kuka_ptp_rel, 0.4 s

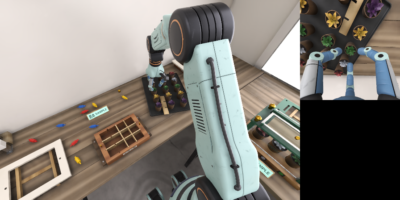R joints 16 32 87 4 52 -83, 516 -149 80, 0 1 -100, 43 90 1, 46, tips 0 -32 146, 27 15 146, -27 16 146. Torso joints 236. Base. Camera 39 171 657, 53 -33 -78, -52 -85 0

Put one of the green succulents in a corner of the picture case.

PTP_REL {A1 -0.29, A2 2.04, A3 1.25, A4 0.13, A5 -3.32, A6 0.02}
GRIP(46.3)
